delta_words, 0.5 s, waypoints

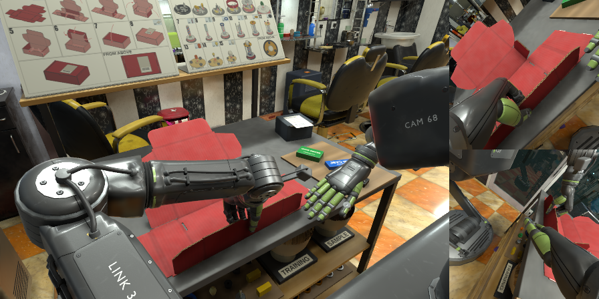R 295 489 521, -5 100 -3, -88 -6 -46, 27, tips 56 104 74, 27 141 100, 4 150 106, -17 145 97, -40 124 85. L 46 470 463, 4 100 -8, 31 -9 -95, 0, tips 16 -35 124, 22 -49 125, 5 -46 124, -12 -47 121, -27 -49 109. Base. Camera 1366, -2 49 87, 100 3 0

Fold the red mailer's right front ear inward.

R left 56 up 7 away 34 tipnear 12 cw 15 tipright 6 open 1t500500500i501503496m500503496r500499500l500501499 L right 1 down 4 tipaway 0t501473489i497517492m500509495l500500500 B500500500
